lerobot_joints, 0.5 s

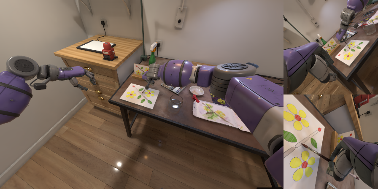R joints 104 36 -95 74 38 -50 25, 685 -238 64, 18 -47 -86, 90 43 -4, 0, tips 17 37 106, 19 54 108, 6 45 63, -10 43 56. L joints 83 38 -39 80 89 -66 -39, 619 131 190, 13 -25 -96, -45 85 -28, 32, tips 15 -23 124, 21 -70 126, 4 -70 125, -13 -71 122. Torso joints 392. Base. Camera 176 -23 522, 66 -19 -72, -28 -96 0
{"right_j1.pos": 104.2, "right_j2.pos": 36.5, "right_j3.pos": -95.3, "right_j4.pos": 74.1, "right_j5.pos": 38.2, "right_j6.pos": -49.8, "right_j7.pos": 25.5, "right_grip.pos": 0, "right_thumb_x.pos": 17.3, "right_thumb_y.pos": 37.3, "right_thumb_z.pos": 106.2, "right_index_x.pos": 18.9, "right_index_y.pos": 54.2, "right_index_z.pos": 107.7, "right_middle_x.pos": 6.4, "right_middle_y.pos": 44.5, "right_middle_z.pos": 63.0, "right_ring_x.pos": -10.0, "right_ring_y.pos": 42.7, "right_ring_z.pos": 55.8, "left_j1.pos": 83.4, "left_j2.pos": 37.5, "left_j3.pos": -39.2, "left_j4.pos": 80.2, "left_j5.pos": 88.9, "left_j6.pos": -65.6, "left_j7.pos": -39.3, "left_grip.pos": 33, "left_thumb_x.pos": 15.0, "left_thumb_y.pos": -23.4, "left_thumb_z.pos": 124.4, "left_index_x.pos": 21.3, "left_index_y.pos": -70.3, "left_index_z.pos": 125.7, "left_middle_x.pos": 4.0, "left_middle_y.pos": -70.1, "left_middle_z.pos": 125.2, "left_ring_x.pos": -12.6, "left_ring_y.pos": -70.8, "left_ring_z.pos": 121.6, "t1.pos": 392.1, "forward.pos": 0.0, "left.pos": 0.0, "turn_left.pos": 0.0}

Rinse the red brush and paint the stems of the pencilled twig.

{"right_j1.pos": 104.3, "right_j2.pos": 26.4, "right_j3.pos": -93.8, "right_j4.pos": 56.4, "right_j5.pos": 44.0, "right_j6.pos": -45.1, "right_j7.pos": 16.9, "right_grip.pos": 0, "right_thumb_x.pos": 17.7, "right_thumb_y.pos": 48.3, "right_thumb_z.pos": 101.3, "right_index_x.pos": 21.9, "right_index_y.pos": 40.7, "right_index_z.pos": 97.2, "right_middle_x.pos": 6.4, "right_middle_y.pos": 44.6, "right_middle_z.pos": 63.0, "right_ring_x.pos": -10.0, "right_ring_y.pos": 42.8, "right_ring_z.pos": 55.7, "left_j1.pos": 83.4, "left_j2.pos": 37.5, "left_j3.pos": -39.2, "left_j4.pos": 80.2, "left_j5.pos": 89.0, "left_j6.pos": -65.6, "left_j7.pos": -39.4, "left_grip.pos": 33, "left_thumb_x.pos": 15.0, "left_thumb_y.pos": -23.7, "left_thumb_z.pos": 124.4, "left_index_x.pos": 21.3, "left_index_y.pos": -70.4, "left_index_z.pos": 125.7, "left_middle_x.pos": 4.0, "left_middle_y.pos": -70.2, "left_middle_z.pos": 125.2, "left_ring_x.pos": -12.7, "left_ring_y.pos": -70.7, "left_ring_z.pos": 121.5, "t1.pos": 392.1, "forward.pos": 0.1, "left.pos": 0.0, "turn_left.pos": 0.0}
